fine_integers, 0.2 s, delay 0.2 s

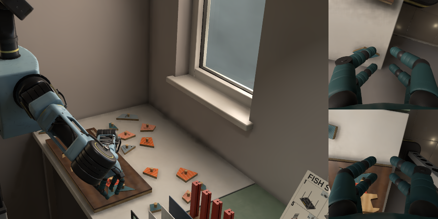R 275 -248 948, 0 0 -100, -99 -12 0, 23, tips 19 -20 131, 19 20 131, -19 20 131, -19 -20 131. L 237 488 876, 0 0 -100, -97 -24 0, 23, tips 19 20 131, 19 -20 131, -19 -19 131, -19 20 131. Base. Camera -232 -1337 1872, 50 74 -44, 84 -55 3
27493,-24839,94770,-23525,20761,-4,2339,1877,-1970,13073,1857,1989,13101,-1857,1961,13108,-1857,-1994,13121,23735,48827,87571,24677,-19397,-25,2346,1863,1956,13085,1857,-2010,13102,-1857,-1931,13101,-1857,1961,13054,0,0,0

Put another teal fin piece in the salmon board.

27482,-24836,94775,-23528,20764,-3,2323,1878,-1966,13076,1857,1965,13093,-1857,1958,13114,-1857,-1986,13125,24619,49606,87665,25364,-19933,-1845,2362,1859,1950,13088,1857,-2022,13099,-1857,-1881,13109,-1857,1970,13049,20,2,0
